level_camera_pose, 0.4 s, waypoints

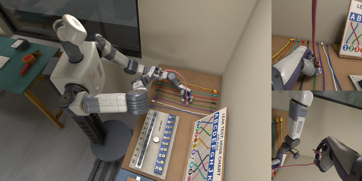R 108 928 795, 91 39 14, -7 -19 98, 0, tips 15 37 103, 18 59 109, 6 45 62, -10 43 56, -22 42 50. L 296 1183 730, 3 65 -76, -99 11 5, 17, tips 15 -25 125, 15 -69 126, 7 -44 74, -10 -40 66, -21 -39 59. Base. Camera 1203, -7 81 58, 100 8 0
R527732449591539514493481598000t500500500i500500500m500500500r500500500l500500500 L574796432503565424401511505017t500500500i500500500m500500500r500500500l500500500 B500500500

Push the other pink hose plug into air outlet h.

Rt502509496i503486491 L574796432503565424401511505009t500494500i500507500
